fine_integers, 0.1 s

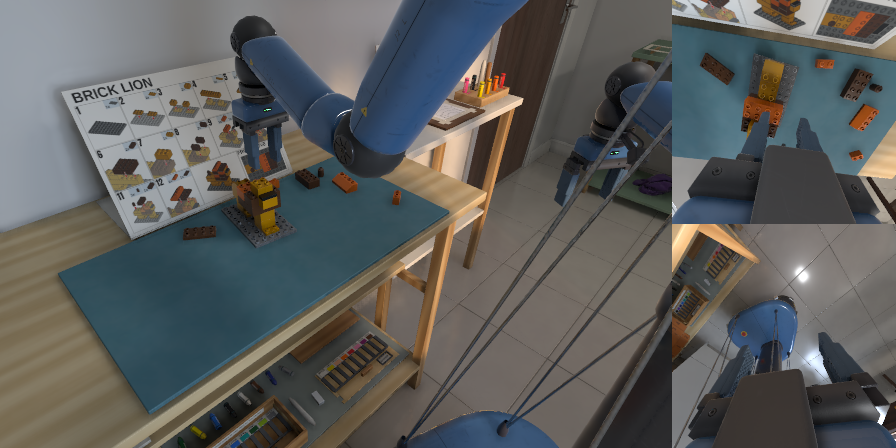R 246 -251 92, 0 0 -100, -21 -98 0, 94. L 549 321 143, 0 0 -100, 30 -95 0, 40. Camera -216 516 539, 74 -34 -58, -41 -91 2
24600,-25131,9197,31201,-3244,1,9400,54943,32095,14330,-31047,-4780,30,4036

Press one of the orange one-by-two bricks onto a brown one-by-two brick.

24620,-25141,9179,31204,-3247,-4,9400,59095,30142,12133,-30837,-5989,26,4292
